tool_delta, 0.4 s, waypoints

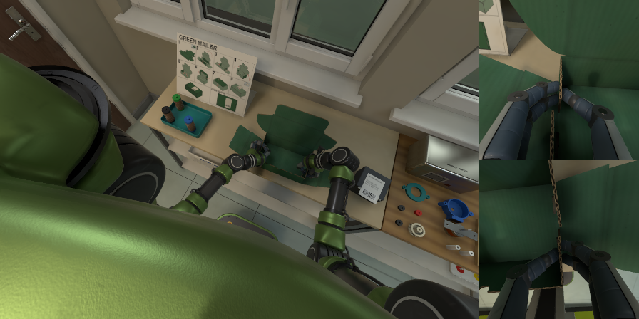R 300 853 296, 2 100 3, 92 -1 -40, 0, tips 0 -5 143, 12 9 147, -12 8 146. L 107 858 437, 32 53 79, 92 4 -39, 0, tips 0 9 144, 12 -6 145, -12 -5 147. Base. Camera 909, 0 92 39, 100 0 0

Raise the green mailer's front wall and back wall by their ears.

R499498504501500499500t500519489i500481490m500483493 L495499500503510505500t500479488i500515493m500518490 B500500500
